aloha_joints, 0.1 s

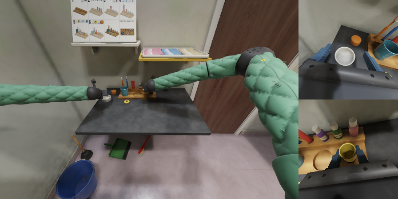R joints 106 24 -121 99 41 -54 -83, 938 -3 62, 78 8 -62, 9 -100 0, 43. L joints 109 61 -124 115 24 -52 -88, 864 378 82, 86 8 -50, 9 -100 0, 99. Torso joints 537. Base. Head 0 34. Camera 152 4 513, 82 0 -57, 0 -100 0
[1.900, 1.068, -2.165, 2.007, 0.410, -0.899, -1.534, 0.90, 1.847, 0.412, -2.107, 1.722, 0.719, -0.940, -1.453, 0.39, 0.537, 0.000, 0.000, 0.000, 0.000, 0.602]

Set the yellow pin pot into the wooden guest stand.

[1.900, 1.068, -2.165, 2.008, 0.410, -0.899, -1.534, 0.90, 1.841, 0.409, -2.107, 1.719, 0.711, -0.941, -1.448, 0.32, 0.537, 0.000, 0.000, 0.000, 0.001, 0.602]
